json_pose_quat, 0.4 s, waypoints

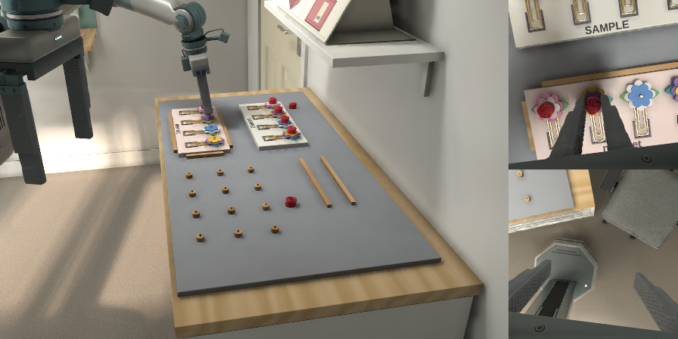R 396 -195 311, 0 0 -100, 0 -100 0, 128. L 397 610 68, 13 5 -99, 34 -94 0, 24. Base. Camera 753 -792 616, -14 88 -46, 99 15 -1
{"right": {"position": [0.396, -0.195, 0.311], "rotation": [0.000, 1.000, 0.000, -0.001], "gripper": 0.128}, "left": {"position": [0.397, 0.610, 0.068], "rotation": [0.013, -0.983, -0.172, -0.069], "gripper": 0.024}, "base": [0.000, 0.000, 0.000]}

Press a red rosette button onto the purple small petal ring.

{"left": {"position": [0.397, 0.610, 0.058], "rotation": [0.014, -0.983, -0.172, -0.069], "gripper": 0.009}}
